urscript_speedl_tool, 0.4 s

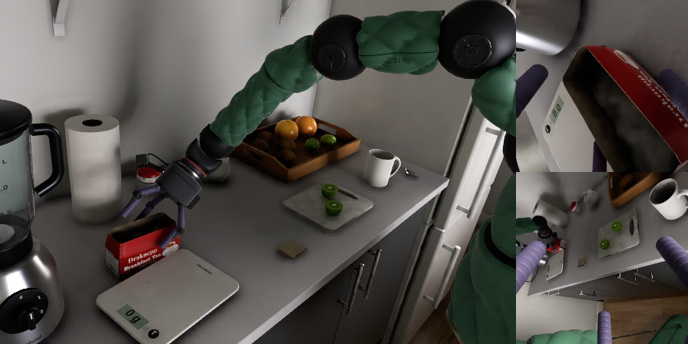R 651 269 992, -89 37 26, 38 29 88, 102. L -183 518 718, -56 63 -54, -37 39 84, 102. Camera 594, 5 45 89, 99 -11 0

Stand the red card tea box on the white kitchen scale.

speedl(in_tool([0.000, 0.000, 0.000, 0.00, 0.00, 0.00]), a=5) # right
rq_move(0) # right
speedl(in_tool([-0.005, 0.001, 0.015, 0.00, 0.00, 0.00]), a=5) # left
rq_move(50) # left
